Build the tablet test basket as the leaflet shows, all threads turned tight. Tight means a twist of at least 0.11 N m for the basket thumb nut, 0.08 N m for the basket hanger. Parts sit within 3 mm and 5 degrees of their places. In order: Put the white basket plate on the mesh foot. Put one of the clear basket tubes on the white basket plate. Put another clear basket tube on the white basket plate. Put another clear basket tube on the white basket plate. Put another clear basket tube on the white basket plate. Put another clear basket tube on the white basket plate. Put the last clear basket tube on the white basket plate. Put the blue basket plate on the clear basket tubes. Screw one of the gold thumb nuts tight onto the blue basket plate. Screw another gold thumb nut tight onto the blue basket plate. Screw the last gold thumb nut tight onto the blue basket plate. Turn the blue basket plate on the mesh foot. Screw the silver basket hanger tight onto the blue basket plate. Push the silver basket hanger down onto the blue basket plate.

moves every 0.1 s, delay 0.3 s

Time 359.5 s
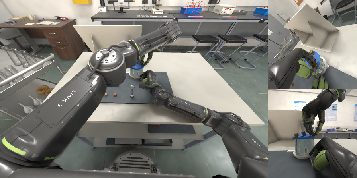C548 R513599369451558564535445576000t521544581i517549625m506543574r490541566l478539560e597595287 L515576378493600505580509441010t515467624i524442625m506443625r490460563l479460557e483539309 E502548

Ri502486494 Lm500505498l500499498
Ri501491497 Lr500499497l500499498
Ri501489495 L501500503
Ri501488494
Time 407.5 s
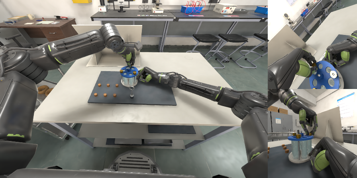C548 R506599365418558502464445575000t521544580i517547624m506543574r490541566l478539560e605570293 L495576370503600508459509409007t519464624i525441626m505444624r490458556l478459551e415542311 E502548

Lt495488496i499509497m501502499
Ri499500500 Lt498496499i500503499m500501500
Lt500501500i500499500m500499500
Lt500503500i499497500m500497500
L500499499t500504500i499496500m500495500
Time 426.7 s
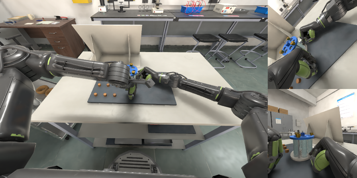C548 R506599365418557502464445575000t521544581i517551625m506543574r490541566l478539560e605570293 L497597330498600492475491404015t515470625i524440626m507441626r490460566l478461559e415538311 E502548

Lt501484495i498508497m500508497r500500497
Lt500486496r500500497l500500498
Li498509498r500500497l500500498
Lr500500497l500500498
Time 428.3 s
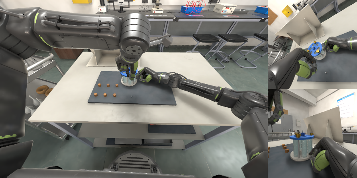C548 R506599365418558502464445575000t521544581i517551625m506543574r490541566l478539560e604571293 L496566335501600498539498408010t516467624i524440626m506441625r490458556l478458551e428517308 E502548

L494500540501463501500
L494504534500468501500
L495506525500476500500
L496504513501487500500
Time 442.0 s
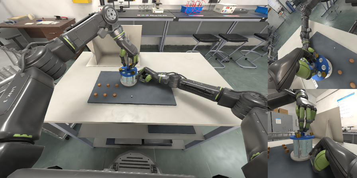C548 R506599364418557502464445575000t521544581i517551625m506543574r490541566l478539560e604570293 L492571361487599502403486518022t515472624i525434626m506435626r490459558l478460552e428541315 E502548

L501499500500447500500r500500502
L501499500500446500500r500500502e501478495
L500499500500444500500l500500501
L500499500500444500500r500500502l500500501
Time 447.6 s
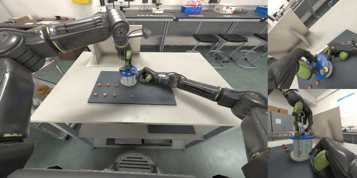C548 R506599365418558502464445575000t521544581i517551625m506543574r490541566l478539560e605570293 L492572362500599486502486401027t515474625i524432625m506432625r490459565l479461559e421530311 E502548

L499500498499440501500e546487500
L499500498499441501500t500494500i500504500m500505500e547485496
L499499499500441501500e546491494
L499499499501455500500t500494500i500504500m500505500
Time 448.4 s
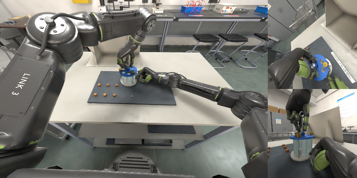C548 R506599365418557502464445575000t521544581i517551625m506543574r490541566l478539560e604571293 L492572362514599502599486506017t515469625i524436625m506437625r490459566l478461559e455522312 E502548

L500499500500514500500t501500500e495491497
L500499500500537499500i500505500e479481494
L499499500500553499500t500496499i499502499m500504499
L499499499500558499500t500489497i498505497m500507498r500500498l500500498
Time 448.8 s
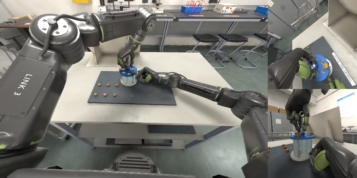C548 R506599365418558502464445575000t521544581i517551625m506543574r490541566l478539560e604570293 L492572362514599501599486506015t515470624i524441625m506439625r490459566l478461559e456522312 E502548

L500499499500558500500t501483495i498507497m499508497r500500497l501500497
L501498499500559500500i498508497m499508497
Ri499501500 L501498499500559499500r500500497l501499497
L500499499500559499500i499509497r500500497e460513497
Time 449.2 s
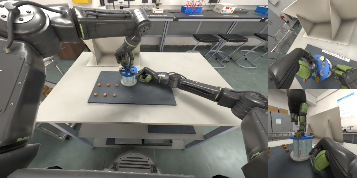C548 R506599365418558502464445575000t521544581i517551625m506543574r490541566l478539560e604570293 L492572362511599491575486436013t516469624i524441625m507441625r490459565l478461558e443516310 E502548

L500499498500557499500t499486496i499509497l500500498
L500498498499555499500r500500497l500500498
L500499498499553499500e480522501
L499499499499552499500m500509496r500499497l500499498
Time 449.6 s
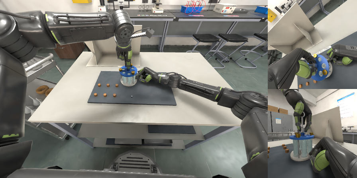C548 R506599365418558502464445575000t521544581i517551625m506543574r490541566l478539560e605571293 L492572362500599487499487401011t517468624i524441625m506440625r490459561l479460555e426519308 E502548

L499499498499551500500
L499499498499553500500e509537513
L499499499499555499500t499489497i498507498m500508497r500499499l500499499e520541516
L498499499498557499500t500496499i499503499m500503499r499500500l500500499
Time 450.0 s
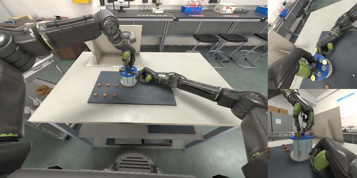C548 R506599364418558502464445575000t521544581i517551625m506543574r490541566l478539560e604571293 L492572361490599491430486430011t516467624i524441625m506440625r490459558l479460553e417528309 E502548

L498499498499556500500t500501500i500499500m500499500r500500501l500500501
L498500498500537500500t500503500i500497500m500497500
L499500499500512500500t500505500i500496500m500495500
L498499500500481501500t499507500i500492500m500493500r500501503l500500502
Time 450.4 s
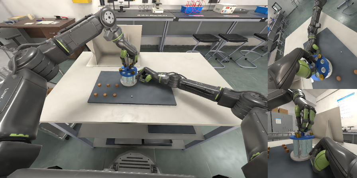C548 R506599365418558502464445575000t521544581i517551625m506543574r490541566l478539560e605570293 L492572362486599500401486504012t516468624i524440626m506440626r490458557l478459552e423542314 E502548

L498499501500456501500t499504500i500494500r500501505l500500503e471496492
L498499500500445500500l501502505
L499499500500445500500m501500500r500500504
L501499500500447500500l501501503e486483492
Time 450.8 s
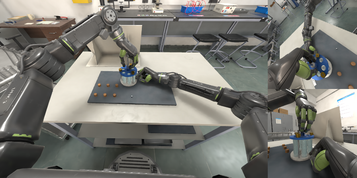C548 R506599364418557502464445575000t521544581i517551625m506543574r490541566l478539560e604570293 L492572362485599501401485505025t516474624i524434626m506433626r490459560l478459554e427543315 E502548

L501499500500446500500r500500502l500500502
L500499500500445500500
L500499500500445500500
L500499500500444500500
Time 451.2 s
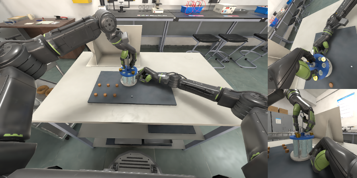C548 R506599365418558502464445575000t521544581i517551625m506543574r490541566l478539560e605570293 L492572362489599490428485432027t515474624i524432626m507432625r491459565l479461559e417538311 E502548

L499499500500442500500e528482504
L499500500500441500500
L499500500500441501500
L499500499500440501500e543494505
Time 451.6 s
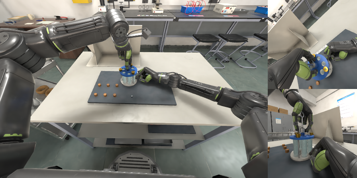C548 R506599365418558502464445575000t521544581i517551625m506543574r490541566l478539560e605570293 L492572362500599486501486401027t515475624i524432626m507432625r490459565l479461559e421530311 E502548

L499500498500441501500e545487500
L499500498499441501500t500495500i500506500m500505500e547483495
L499499499500441500500e547489495
L500498499500452500500i500506500m500506500e537499497
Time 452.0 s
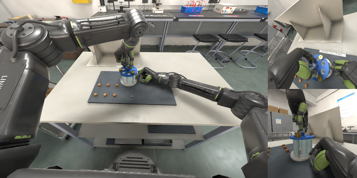C548 R506599365418557502464445575000t521544581i517551625m506543574r490541566l478539560e604571293 L492572362511599492576486437027t515474624i524432626m507432625r490459565l479461559e437526313 E502548

L499499499500475500500t500496500i500507500m500506500
Ri499500499 Lt500496500i500506500m500506500
Lt500498500i500507499m500500499
Lt500497499i499503499m500503499
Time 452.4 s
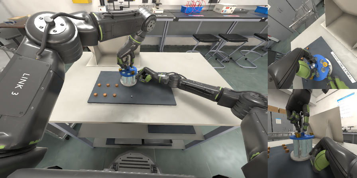C548 R506599365418557502464445575000t521544581i517551625m506543574r490541566l478539560e604571293 L492572362514599501599486506017t515470624i524438626m507438626r490459565l479461559e455521312 E502548

L500500499500511500500t501490497i499504498m499505497r500500499l500500499
L500499500500534500500t501486496i498505498m499508497r500500497l501500497
L500499500500552499500i499506498e466486496
L499499499500558499500i498507498r500500497l501499497
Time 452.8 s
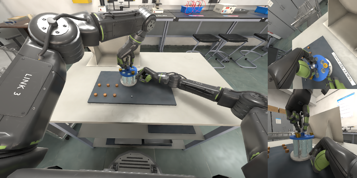C548 R506599365418557502464445575000t521544581i517551625m506543574r490541566l478539560e604571293 L492572362514599501599486506013t515469625i524443626m507440626r490459565l479461559e456522312 E502548

L500498499500559499500t500489497r499500497l500500498
L500498499500558499500t499487496l500500498e458499495
L500499499500559499500t499485495i498509497m500508497r500500497l500500498
L500499498500559499500t499484494i498510496l500499498
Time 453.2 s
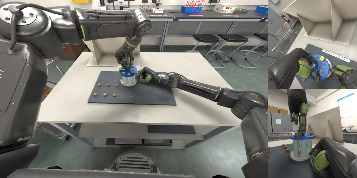C548 R506599365418557502464445575000t521544581i517551625m506543574r490541566l478539560e604571293 L492572362511599491577486438011t517468624i524442626m506441625r491460562l479460556e443517310 E502548

L500498498500558499500m500509496r500499497l500499498e465515497
L499499499500556499500t498485495l500499498
L499499498500554499500l500499498
L499498499500552499500r500499499
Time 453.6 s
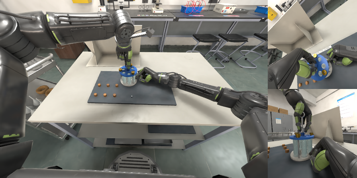C548 R506599364418557502464445575000t521544581i517551625m506543574r490541566l478539560e604571293 L492572361500599486502486401010t517467624i524442626m506440626r490460559l479460553e426520309 E502548

L499498499499551499500
L499498499499552500500e507534511
L498499499499554500500t499487496i499508497m500508497r500499499
L498499499499557499500t500494499i499503499m500503499
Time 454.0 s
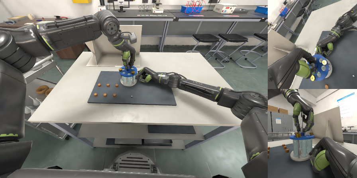C548 R506599364418557502464445575000t521544581i517551625m506543574r490541566l478539560e604571293 L492572361490599490431486429011t516467624i524442626m506440625r490458557l478459551e417529309 E502548

L498499499499557499500t500501500i500499500m500499500r500501500
L498499499499539499500t500503500i499497500m500497500r500501501
Lt499505500i500496500m500496500
L498499499499484501500t499507500i500491500m500492500r500501502l500500502
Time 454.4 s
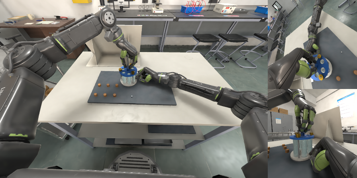C548 R506599365418558502464445575000t521544581i517551625m506543574r490541566l478539560e604570293 L492572361486599501401486502012t516468624i524441626m506440626r490458556l478459551e423540314 E502548

L498499500500457501500t499504500i500491499m500493499r500501506l500501503
L498499500500446500500i500495499m500497499l501503504
L499499500500446500500i499500500l501502505e475486489
L501499500500446500500i500501500m500501500r500500502l500500503
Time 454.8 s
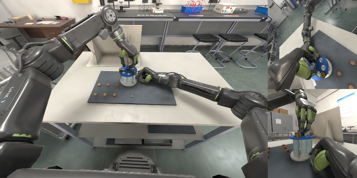C548 R506599364418557502464445575000t521544581i517551625m506543574r490541566l478539560e604570293 L492572361486599501401486507025t515474624i524434626m506433626r490459558l478459552e427541315 E502548

L501499500500446500500i500501500r500500502l500500503
L500499500500445499500r500500502
L500499500500445499500r500500502
L500499500500444500500l500500501e521479502
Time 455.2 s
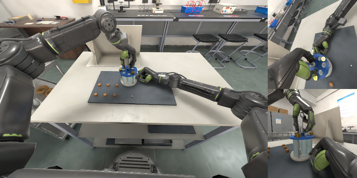C548 R506599365418558502464445575000t521544581i517551625m506543574r490541566l478539560e605571293 L492572362489599491426486434027t515474624i524432625m506432625r490460563l478461557e417536311 E502548

L500499500500442501500
Ri499501500 L500499500500441500500
L499500500500441500500e540491506
L499500499499441500500
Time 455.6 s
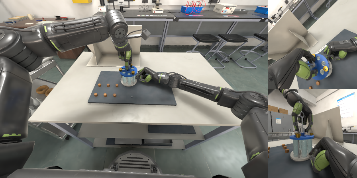C548 R506599365418558502464445575000t521544581i517551625m506543574r490541566l478539560e605571293 L492572362500599486498486401027t515474624i524432625m506432625r490460565l478461559e421529310 E502548

L499500498499440501500e545495503
L499501498499441501500t500495500i500504500m500504500e547489498
L499499498500441501500e547490496
L499498498501450501500i500504500m500504500
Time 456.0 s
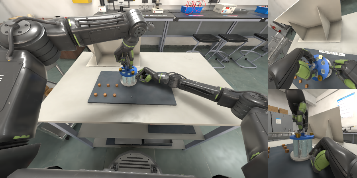C548 R506599365418557502464445575000t521544581i517551625m506543574r490541566l478539560e604571293 L492572362511599491575486435027t515474624i524432625m506432625r490460566l478461559e436524313 E502548

L499498499500472500500t500496500i500504500m500505500
L499500500t500496500i500504500
Lt500501500i500504500m500505500
Li500505500m500505500
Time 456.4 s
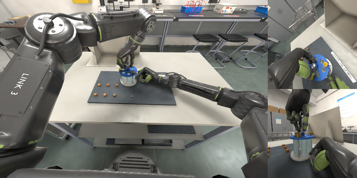C548 R506599365418557502464445575000t521544581i517551625m506543574r490541566l478539560e604571293 L492572362513599501599487505018t515470624i524436625m506436625r490460566l478461559e454522312 E502548

Ri499500499 L499500500500509500500t501497499i500501500m500501500
L500500500500532500500t501489497i499502499m500502498r500500499l501500499e481489497
L500499500500551499500t502482495i499504498m500504497r500500497l501500497
L499499500500558499500t501482494i498507497m500507496e460487495
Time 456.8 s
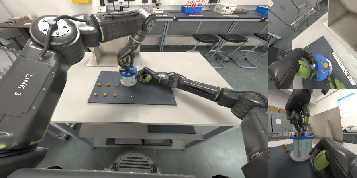C548 R506599365418558502464445575000t521544581i517551625m506543574r490541566l478539560e604571293 L492572362514599501599486507015t515471625i524440626m506441626r490460566l478461559e455523312 E502548

L499498500500559499500t500484495r500500497l501500497
L500498500501559499500r500500497l501499497
L500498500500558499500e458504495
L500498499500559499500i499508498r499500497l500500498
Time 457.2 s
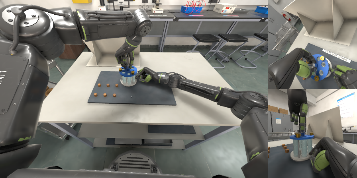C548 R506599365418557502464445575000t521544581i517551625m506543574r490541566l478539560e604571293 L492573362511599491578486439011t516466624i524440625m506440625r491460563l479461557e444518311 E502548

L500498499500558499500r499500497l500500498
L500498499500556499500e471519498
L500498499500554499500
Ri499500499 L500498499500552499500t499486495i498508497m499509496r500499499l500499499
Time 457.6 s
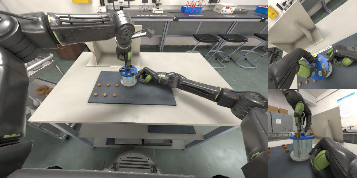C548 R506599365418557502464445575000t521544581i517551625m506543574r490541566l478539560e604571293 L492573361500599486504486401011t516466624i524440625m507439625r490460559l479461554e426520309 E502548

L500498499500551499500
L500498499500553499500e504534510
L499498499499555499500t500487496i499507498m500508497r500499499l500499499e517536514
L499499499499557500500t500494499i500503499m500504499
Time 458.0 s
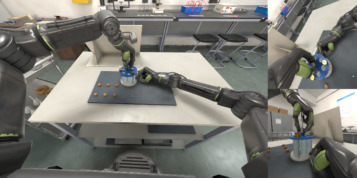C548 R506599365418558502464445575000t521544581i517551625m506543574r490541566l478539560e605571293 L492573361490599490432486428011t515466624i524440625m506439625r490460558l479460552e417529309 E502548

L500499498500557500500t500501500i500499500m500499500r500501500l500501500
L500499498500542499500t500503500i500498500m500497500r500501501l500501501
Lt500504500i500496500m500495500
L499499500500487501500t500506500i500494500m500494500r500500503l500500502
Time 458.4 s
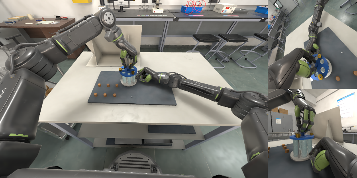C548 R506599365418558502464445575000t521544581i517550625m506543574r490541566l478539560e605570293 L492572361486599500401486500012t515466624i524439625m506439625r490459557l478459551e423541314 E502548

L498499500500460501500r500500504l501500503e473495493
Ri499500500 L498499500501446501500r500501504l501501503
L498499500501445500500r500500505l501502503
L500499500500446500500l501502503e483484491
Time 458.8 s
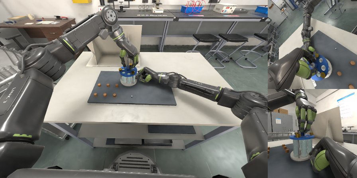C548 R506599365418557502464445575000t521544581i517551625m506543574r490541566l478539560e604570293 L492572361486599501401486509023t515472624i524434625m506433625r490460559l478460553e428542315 E502548

Ri499500499 L500499500500446500500r500499503
Ri500499499 L501499500500446500500r500500502l500500502
L500499500500445499500
Ri499500500 L500499500500444500500e519479501
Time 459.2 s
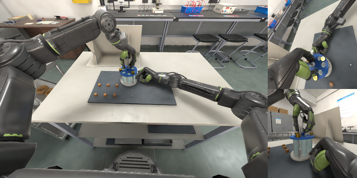C548 R506599365418558502464445575000t521544581i517552626m506543574r490541566l478539560e605570293 L491572361489599490425485435026t515474624i524432625m506432625r490460564l479462557e417538311 E502548

L500499500500442500500l500499501
L500499500500441500500
Ri500498499 L499500500500441501500t499500500e540489506
L498500500500440501500
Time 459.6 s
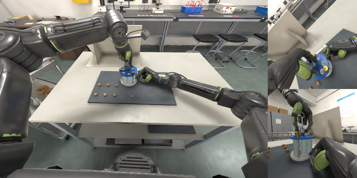C548 R506599365418558502464445575000t521544581i517551625m506543574r490541566l478539560e605570293 L492572361500599486496486401027t515474624i524432625m506432625r490460566l479462559e420529311 E502548

L499499499500440501500e546493503
Ri500499499 L499501498499441500500t500495500i500505500m501505500e546489499
L499499498500441500500e546489496
L499498498500448501500i500505500m500505500e540497496
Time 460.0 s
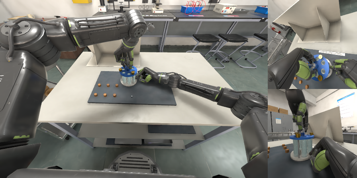C548 R506599365418557502464445575000t521544581i517551625m506543574r490541566l478539560e604571293 L492573362511599491574486434027t515474624i524432625m506432625r490460566l479461559e436525313 E502548

L500498498500470501500t500501500i500505500m500505500
L499499499i500505500m500505500
Li500505500m500505500
Lt500499500i500501500m500501500
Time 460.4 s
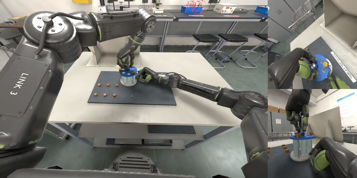C548 R506599365418557502464445575000t521544581i517551625m506543574r490541566l478539560e604571293 L492572362513599501599487505017t515470624i524438625m506437625r490460566l479461559e454521312 E502548

L500500500500507499500t501492498i499503498m500502498r500500499l500500499
Ri499500500 L500500500500528499500t502485496i498506497m499505497r500500497l500500497
L500499501500547499500t502483495i498508497m499507497l501500497e470487496
L500498500500556500500r500500497
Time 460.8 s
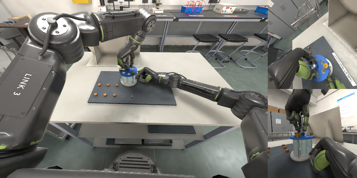C548 R506599365418558502464445575000t521544581i517550625m506543574r490541566l478539560e604571293 L492572362513599501599487507015t515471624i524441626m507441626r490460566l479461559e456522312 E502548

Ri500498499 L500498500500550500500t500486496i499509497m500507497r500500497l501499498
Ri500497498 L500498499500529499500t499486496l500500498
Lt498487496r500500497l500500498
Ri500497498 Lr500500497l500500498
